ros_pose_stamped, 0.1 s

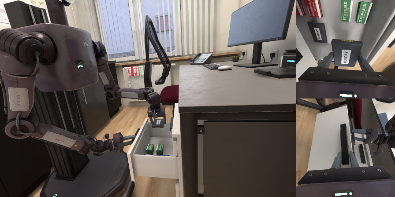R 282 105 131, 76 64 -12, 16 0 99, 25. L 420 259 173, 0 37 -93, -100 -1 0, 79. Camera 584 -628 609, -23 93 -28, 97 21 -10
right_pose: {position: {x: 0.2816, y: 0.1051, z: 0.1310}, orientation: {x: 0.351, y: 0.661, z: 0.614, w: 0.250}}
right_gripper: {position: 0.0248}
left_pose: {position: {x: 0.4203, y: 0.2593, z: 0.1726}, orientation: {x: -0.697, y: 0.692, z: 0.133, w: 0.135}}
left_gripper: {position: 0.0794}

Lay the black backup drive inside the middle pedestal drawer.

right_pose: {position: {x: 0.2816, y: 0.1066, z: 0.1315}, orientation: {x: 0.355, y: 0.663, z: 0.613, w: 0.244}}
right_gripper: {position: 0.0120}
left_pose: {position: {x: 0.4208, y: 0.2597, z: 0.1468}, orientation: {x: -0.697, y: 0.692, z: 0.134, w: 0.135}}
left_gripper: {position: 0.0663}
